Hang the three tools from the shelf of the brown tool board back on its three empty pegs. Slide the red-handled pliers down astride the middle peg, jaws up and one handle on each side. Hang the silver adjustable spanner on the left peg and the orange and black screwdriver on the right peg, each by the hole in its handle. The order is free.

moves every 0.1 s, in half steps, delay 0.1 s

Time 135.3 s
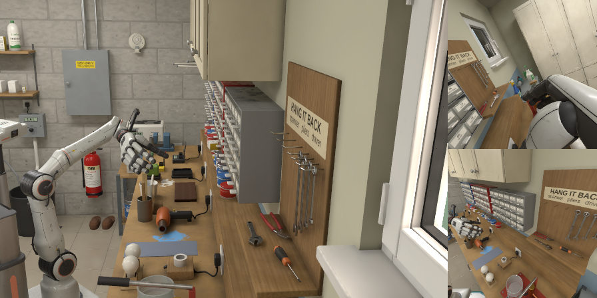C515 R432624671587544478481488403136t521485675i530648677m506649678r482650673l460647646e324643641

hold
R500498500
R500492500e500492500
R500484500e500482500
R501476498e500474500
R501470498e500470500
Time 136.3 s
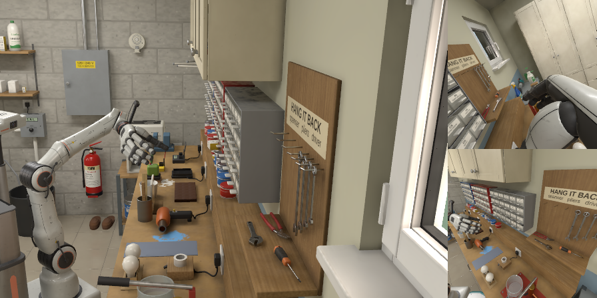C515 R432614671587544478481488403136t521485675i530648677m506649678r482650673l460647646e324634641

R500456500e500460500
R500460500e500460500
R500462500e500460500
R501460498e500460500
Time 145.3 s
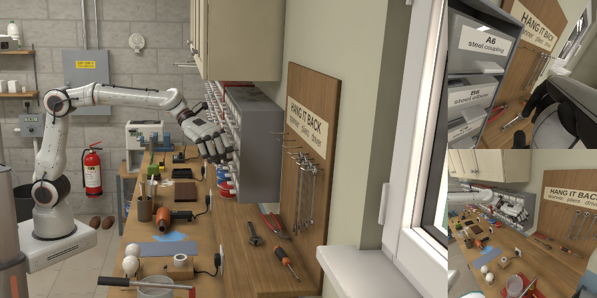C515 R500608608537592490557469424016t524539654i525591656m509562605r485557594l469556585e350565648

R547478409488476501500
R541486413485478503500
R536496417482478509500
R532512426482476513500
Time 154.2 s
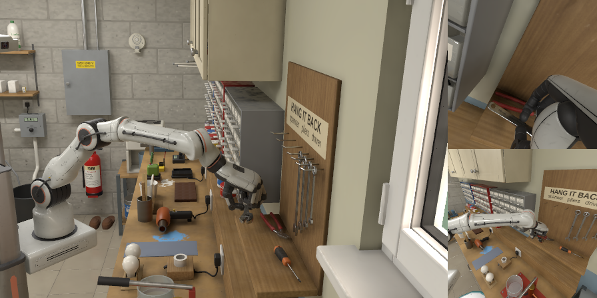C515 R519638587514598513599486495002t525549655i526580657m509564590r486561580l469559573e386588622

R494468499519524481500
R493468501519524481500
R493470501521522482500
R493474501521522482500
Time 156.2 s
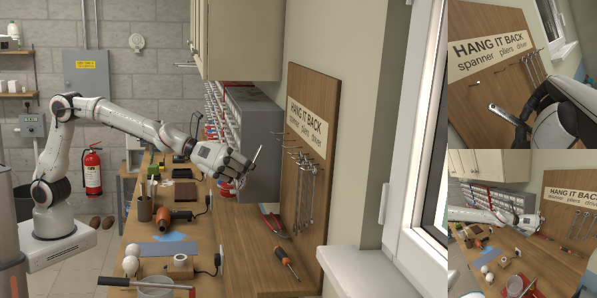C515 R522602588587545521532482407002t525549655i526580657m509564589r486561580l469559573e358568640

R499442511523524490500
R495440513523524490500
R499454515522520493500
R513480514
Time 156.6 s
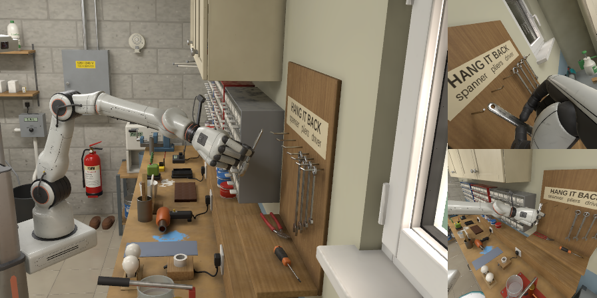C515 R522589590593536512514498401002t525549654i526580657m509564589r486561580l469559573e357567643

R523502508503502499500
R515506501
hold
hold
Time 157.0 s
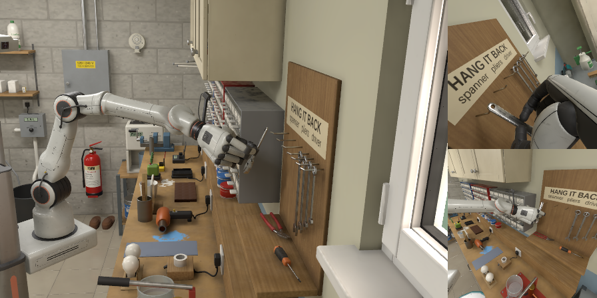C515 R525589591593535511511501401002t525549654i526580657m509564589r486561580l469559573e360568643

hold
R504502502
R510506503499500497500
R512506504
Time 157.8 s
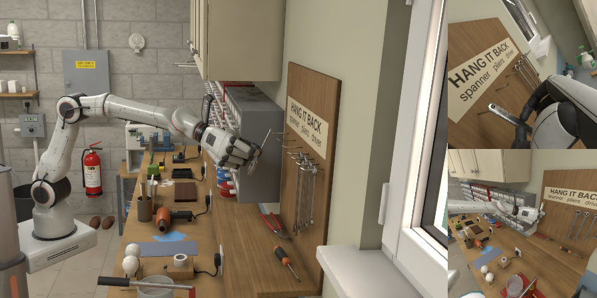C515 R529591592594533511511500401002t525549654i526580657m509564589r486561580l469559573e363569643

R512506502501500489500
R512506504500502487500
R513506505500502487500
R518506505503500486500
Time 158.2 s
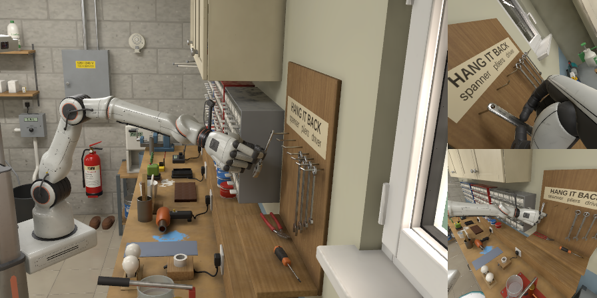C515 R532592592596526510511500401002t525549654i526580657m509564589r486561580l469559573e366570642

R522504505504500484500
R525504504502500483500
R527502505500500482500
R527502505501500480500
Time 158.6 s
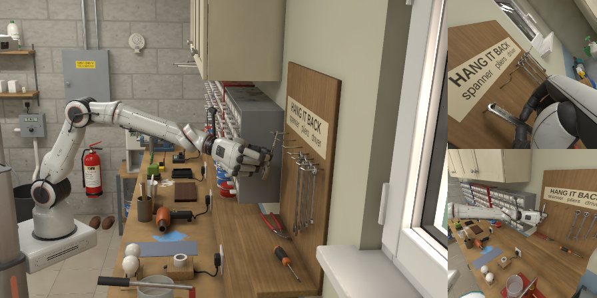C515 R538593592598515511511500401002t525549654i526580657m509564589r486561580l469559573e370572642

R524502506502500483500
R512500502503500490500
R502498501
R496496500501500498500
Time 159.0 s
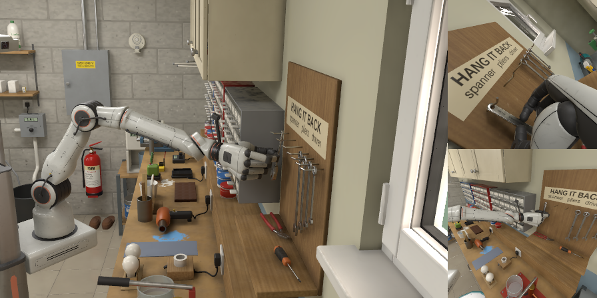C515 R543594593599505511511501401002t525549654i526580657m509564589r486561580l469559573e376576641

hold
hold
Rt501505498i500496498
Rt500502499i500499499
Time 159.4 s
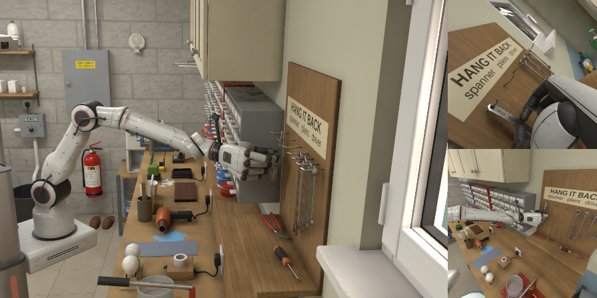C515 R543593593599505511511501401002t525549654i526580657m509564589r486561580l469559573e376576641

Rt500499500i500501500
Rt500498500i500501500
Rt500497500i500502500
Rt500496500i499506500m500499503r500499502l500499502
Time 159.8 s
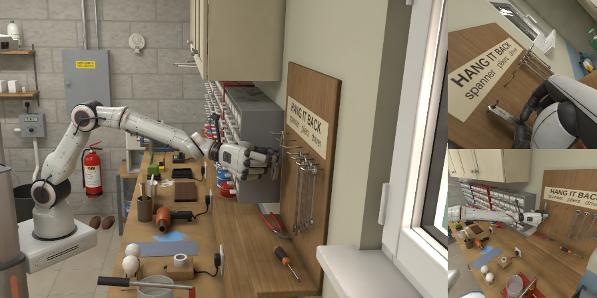C515 R543593593599505511511501401004t525547654i526581657m509564589r486561580l469559573e376576641

Rt500494500i499509500m500499508l501497504
Rt500497500m500497511r500497509l501499504
Rm500499510r500499506l501498507
Rm500500508r500499504l501499506
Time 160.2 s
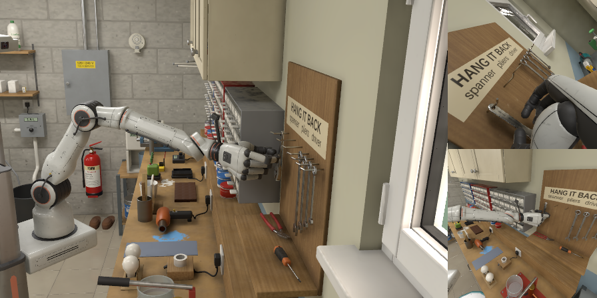C515 R543593593599505511511501401012t524542654i525590657m509561599r486558586l469557577e376576641

Rr500500503l500500504
Rl501500503
Rm500500501r500500503
Rr499500503
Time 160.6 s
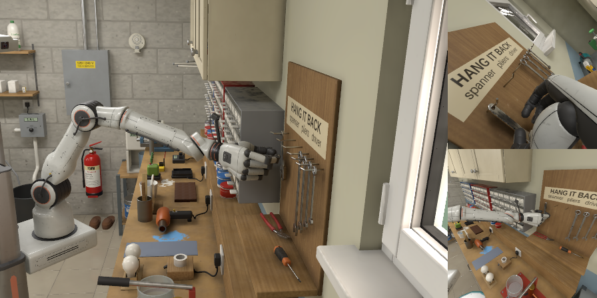C515 R543593593599505511511501401012t524543654i525590657m509562605r486558590l470556583e376576641

R495498502l500499502
Rr500499502
R496498500r500499502l500500501
R494498499
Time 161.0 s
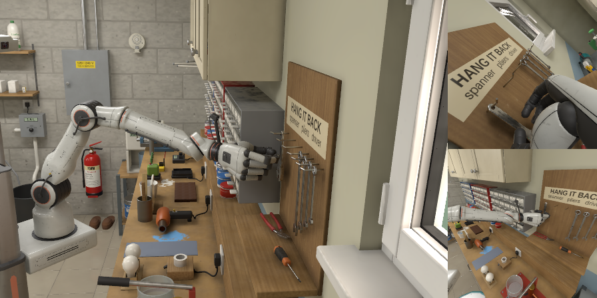C515 R542593593599505511511501401012t524543654i525590657m509562605r486558593l469555585e376575641

R489498499
R479496501
R469498500
R448498496
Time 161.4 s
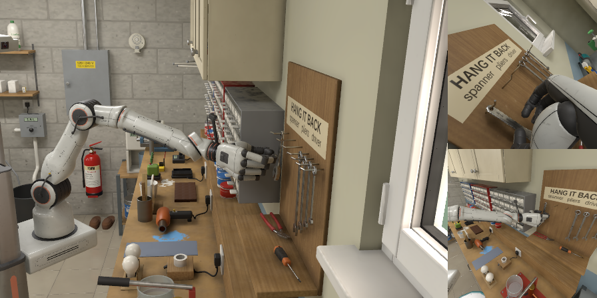C515 R540593593599505511511501401012t524543654i525590657m509562605r486557594l469556585e374574641

R434498493
R423498492
R427498494
R453498496
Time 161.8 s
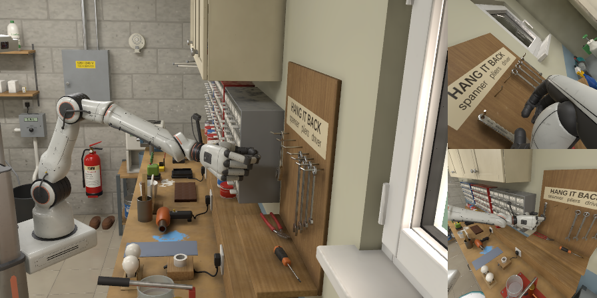C515 R525593591599505511511501401012t524543654i525590657m509562605r486557594l469556585e363569642

hold
hold
hold
R496498503
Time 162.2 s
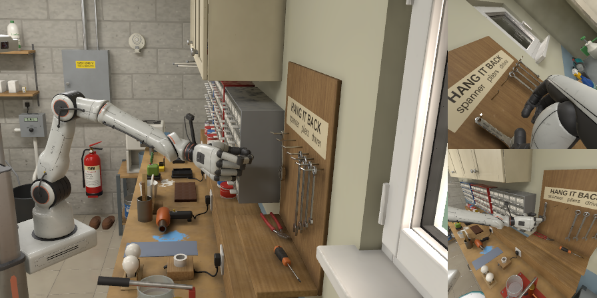C515 R522593590599505511511501401012t524543654i525590657m509562605r486557594l469556585e358567643

hold
hold
hold
hold
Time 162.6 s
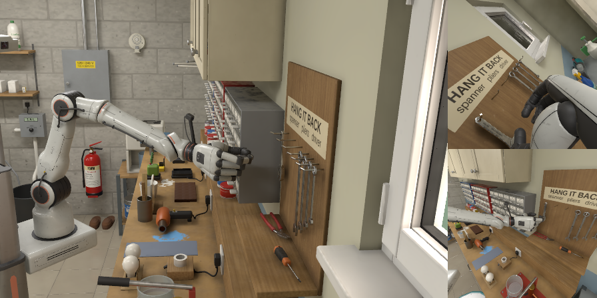C515 R521593591599505511511501401012t524543654i525590657m509562605r486557594l469556585e358567643

hold
hold
hold
hold
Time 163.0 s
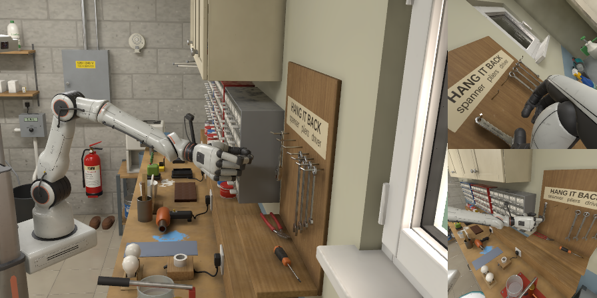C515 R521593591599505511511501401012t524543654i525590657m509562605r486557594l469556585e358567643

hold
hold
hold
hold
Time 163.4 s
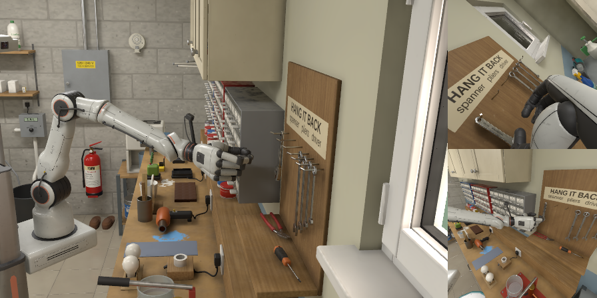C515 R521593591599505511511501401012t524543654i525590657m509562605r486557594l469556585e358567643

hold
hold
hold
hold
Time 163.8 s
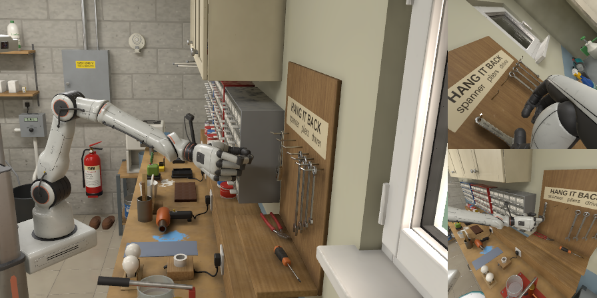C515 R521593591599505511511501401012t524543654i525590657m509562605r486557594l469556585e358567643

hold
hold
hold
hold
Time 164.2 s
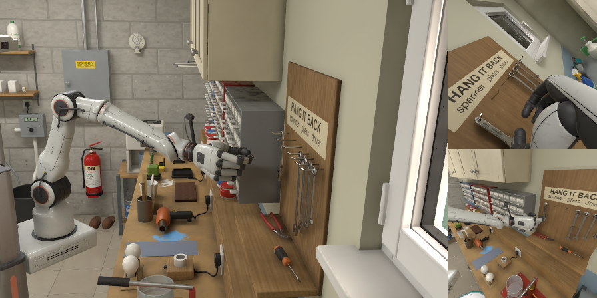C515 R521593591599505511511501401012t524543654i525590657m509562605r486557594l469556585e358567643

hold
hold
hold
hold
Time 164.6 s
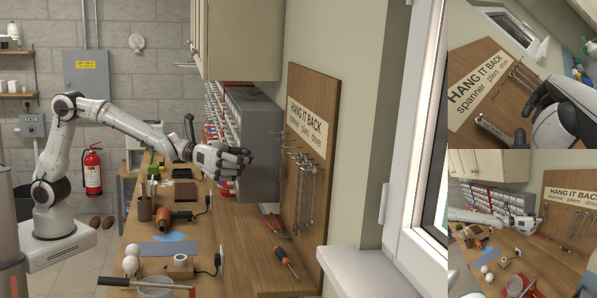C515 R521593591599505511511501401012t524543654i525590657m509562605r486557594l469556585e358567643

hold
R499494502490494511500t500497500i499503499
R500492500482488522500t499491500i499509499
R497492496478486525500t497486506i497514505
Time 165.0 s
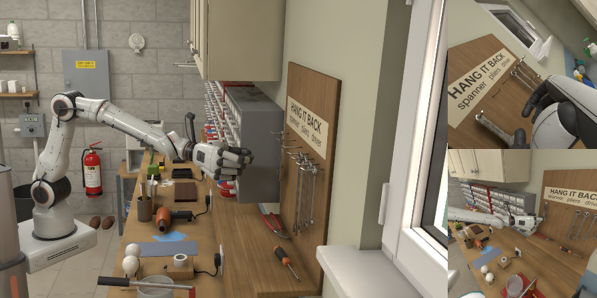C515 R522593591598511514514497401014t524541654i525592656m509562605r486557594l469556585e358567643

R497496496478484525500t494485514i497516516
R499498497480484526500t498485520i498516521
R499498497479484523500t502483516i500512514
R501502498479482523500t502483508i500515506
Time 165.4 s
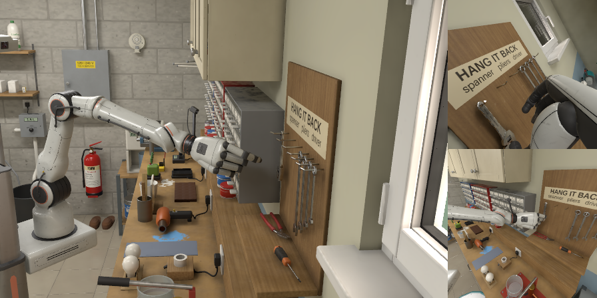C515 R522594590592532522527485405044t520522672i521614675m509562605r486557594l469556585e356567642

R503506495479482523500t501484502i500517501
R505508494477482522500t502482500i500519500
R504510493478482520500t501481500i500514501
R504510493479480518500i500510500
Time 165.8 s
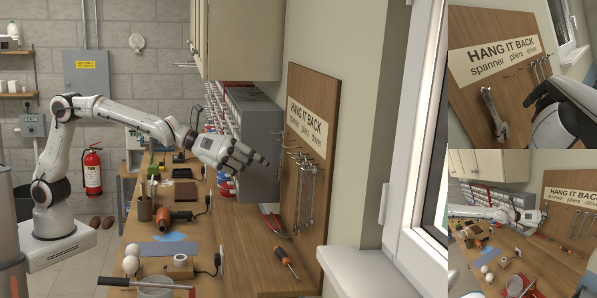C515 R523597589581552526543476413077t523500677i521634678m509562605r486557594l469556585e359568639

R505512494478480520500t497490499i500509498
R505516491478480520500t498495499
R505520491481480519500
R503522490482478518500i500507498
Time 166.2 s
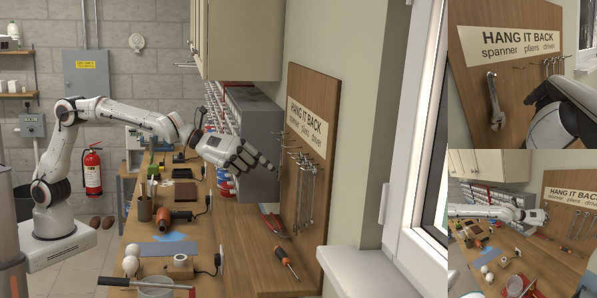C515 R523602587568568528560470426093t521486676i521640679m509562605r486557594l469556585e364570635

R504522488479478518500
R504524488477478518500
R502528488480478517500
R503532486480478517500
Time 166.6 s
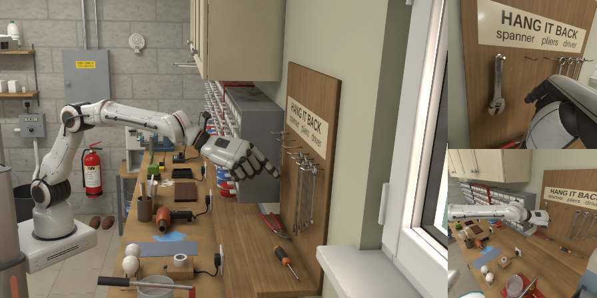C515 R524609584552581526576470443096t521486676i521646677m509562605r486557594l469556585e370575631

R503534486480478517500
R502536488480478517500
R502540488478478516500
R503542486478478516500
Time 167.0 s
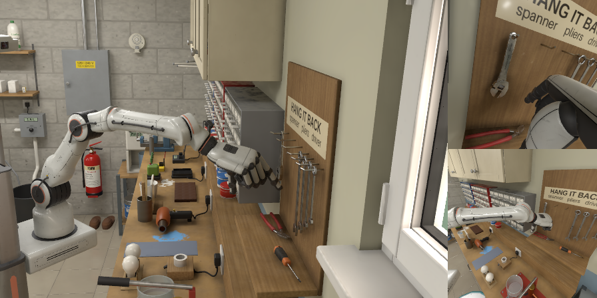C515 R524618580536591519588473461097t521486676i521646677m509562605r486557594l469556585e378581625

R503544486480478517500
R502546488480478517500
R502548488478478516500
R499550488478478516500
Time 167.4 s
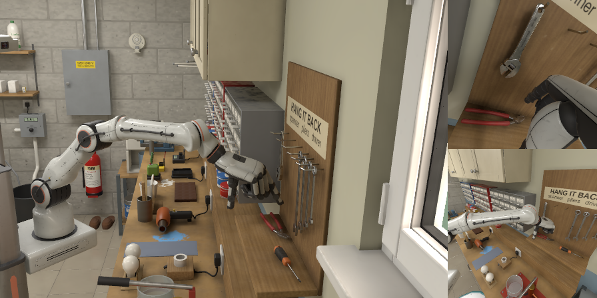C515 R524628576522597509596480481097t521486676i521646677m509562605r486557594l469556585e386589621

R501550489481478515500
R512544495488486510500
R522536500
R521524504
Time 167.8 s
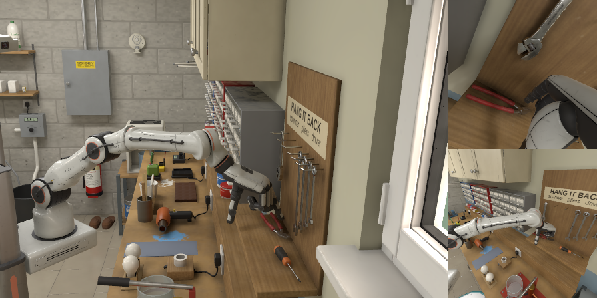C515 R526639574512599499599488496097t521486676i521646677m509562605r486557594l469556585e394598618

R510514503
R502504501
R499500502
hold
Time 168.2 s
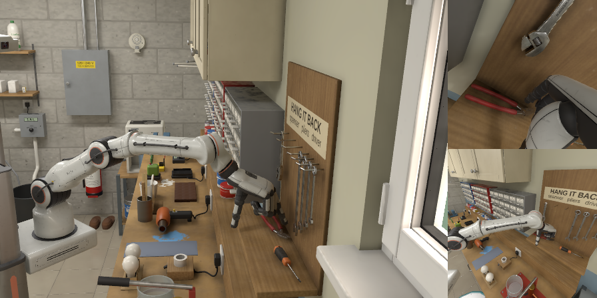C515 R528642574512599499599488496097t521486676i521646677m509562605r486557594l469556585e397602617

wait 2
R499502502500502500500
R499506502
R501510503500502500500
R501510503
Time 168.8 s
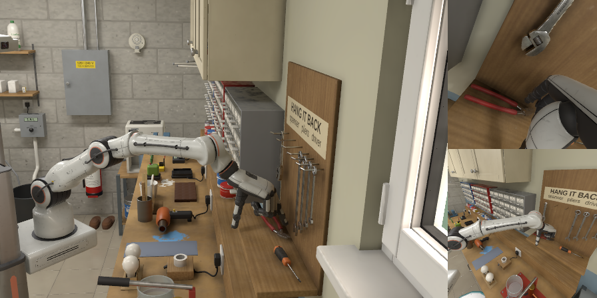C515 R529643574512599499599488495097t521486676i521646677m509562605r486557594l469556585e397602617

R501510503500502500500
R499508502
R499508502498502499500
R499508502
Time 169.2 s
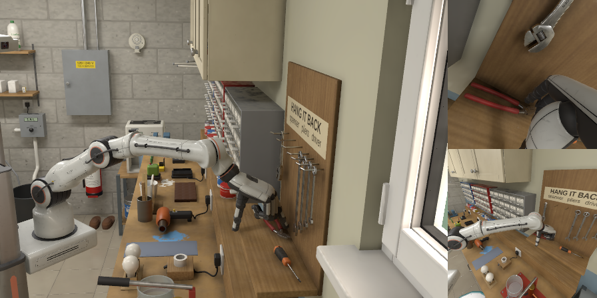C515 R529646574512599499599488493097t521486676i521646677m509562605r486557594l469556585e397602617

R499510502
R497510501
R497510501
R497508501
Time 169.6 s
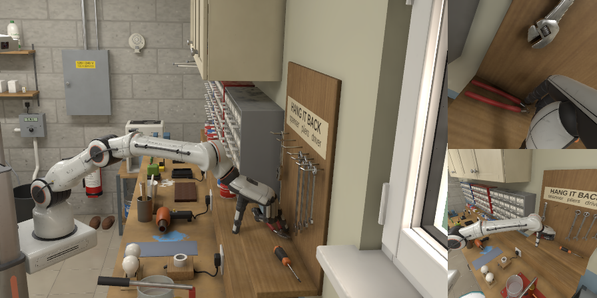C515 R530648574512599499599488493097t521486676i521646677m509562605r486557594l469556585e396601618

R499508502
R496508503
R493506501
R489502499
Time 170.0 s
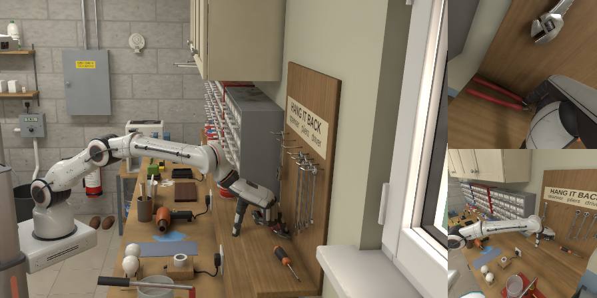C515 R530651574512599499599487493097t521486676i521647677m509562605r486557594l469556585e396600618

R487502495
R487502495
R487502495i500498501
R486500497
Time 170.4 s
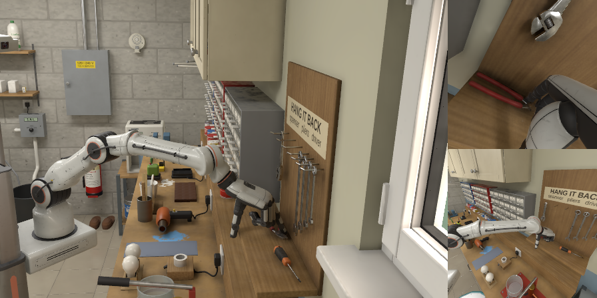C515 R528651573513599499599487493098t521486676i521648676m509562605r486557594l469556585e394598618

R486500497i500497501
R486500497
R487500495i500496501
R487500495i500495502
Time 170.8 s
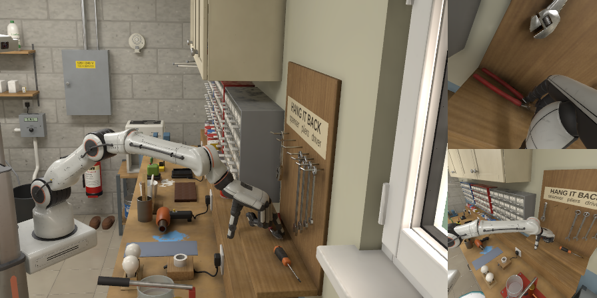C515 R525651572513599499599487493098t521486676i522649676m509562605r486557594l469556585e392596618

R488500498
R488500498
R486500497i500495501
R499498502500500500500i500495502
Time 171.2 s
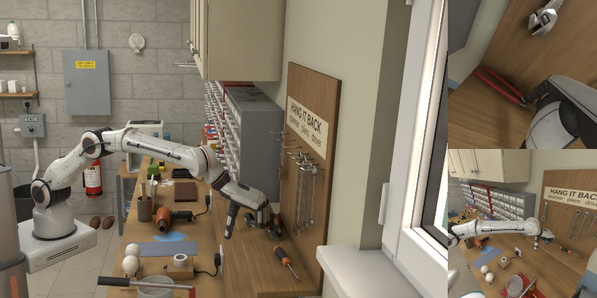C515 R523651571513599498599487493098t521486676i522648676m509562605r486557594l469556585e390594618

Ri500495502
hold
hold
R498502504501500503500i501500500
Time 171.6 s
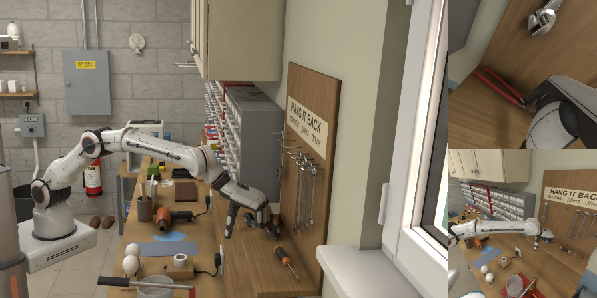C515 R523651571514599498599486493095t521486676i521644678m509562605r486557594l469556585e390594618

Ri500501500
R496502503
R478502495i500502499
R458500485501500503500
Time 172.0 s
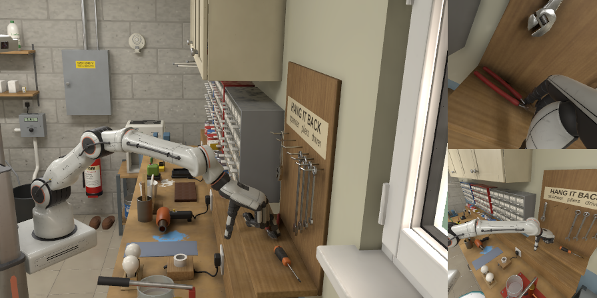C515 R523651571513599499599486493096t521486676i521645677m509562605r486557594l469556585e390594618

R448500480i500499500
R452498480i500498501
R464498486
R477500492t500504501i500492503
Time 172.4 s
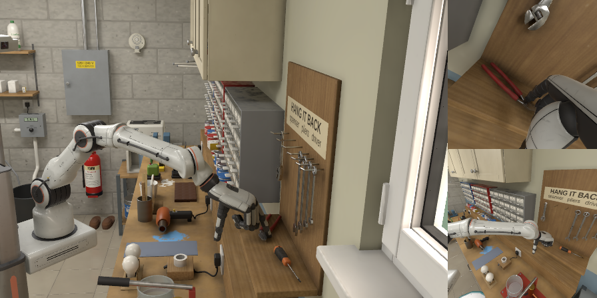C515 R514651567513599499599487493098t521486676i522648676m509562605r486557594l469556585e384588619

R488498498t500510501i500499500
R496494500t500514501
R500480500t500511500
R505464503t500509500
